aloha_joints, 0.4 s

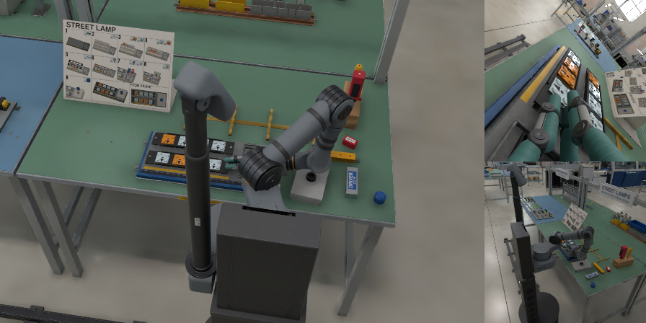R joints -18 62 59 135 26 79 -123, 381 164 75, 0 97 -24, 0 24 97, 11. Torso joints 686. Base. Camera -782 -2 1453, 65 7 -76, 14 -99 3
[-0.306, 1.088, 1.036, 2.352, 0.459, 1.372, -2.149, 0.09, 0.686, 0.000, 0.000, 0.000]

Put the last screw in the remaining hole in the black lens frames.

[-0.308, 1.089, 1.052, 2.341, 0.465, 1.366, -2.151, 0.06, 0.686, 0.000, 0.000, 0.000]
